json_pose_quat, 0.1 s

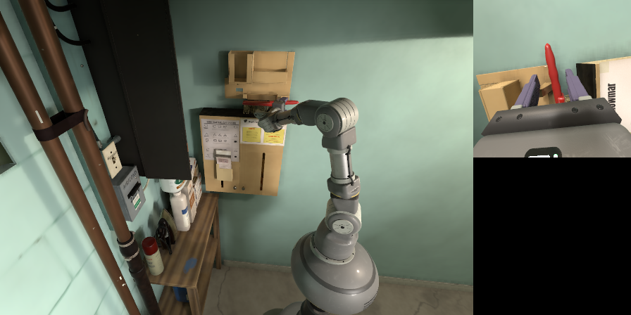R 530 -212 1542, 43 -90 0, -3 -2 -100, 52. Camera -200 672 1973, 65 -52 -55, -62 -78 0
{"arm": {"position": [0.530, -0.212, 1.542], "rotation": [0.144, -0.169, 0.687, -0.692], "gripper": 0.052}}

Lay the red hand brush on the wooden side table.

{"arm": {"position": [0.544, -0.241, 1.542], "rotation": [0.147, -0.171, 0.686, -0.692]}}
